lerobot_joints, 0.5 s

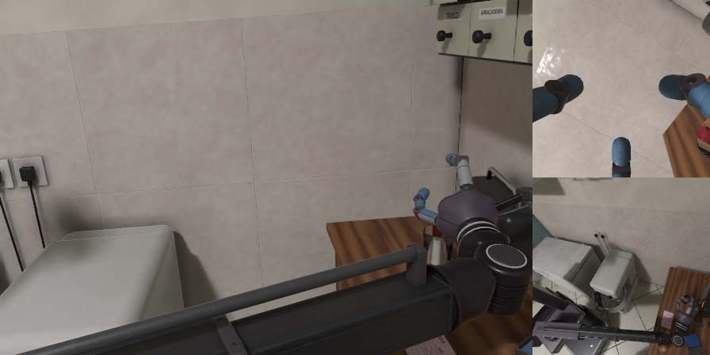R joints -28 230 230 102 -63 86, 840 667 215, -1 98 19, -2 19 -98, 70, tips 0 -43 145, 37 22 146, -37 22 145. Torso joints 406. Camera 629 -130 488, -13 95 -30, 99 11 -7
{"j1.pos": -28.2, "j2.pos": 230.0, "j3.pos": 230.0, "j4.pos": 102.3, "j5.pos": -63.1, "j6.pos": 85.7, "grip.pos": 49, "thumb_x.pos": 0.0, "thumb_y.pos": -43.2, "thumb_z.pos": 145.5, "index_x.pos": 37.0, "index_y.pos": 21.8, "index_z.pos": 145.6, "middle_x.pos": -37.2, "middle_y.pos": 21.6, "middle_z.pos": 145.5, "t1.pos": 406.2}

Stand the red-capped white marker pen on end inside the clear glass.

{"done": true}
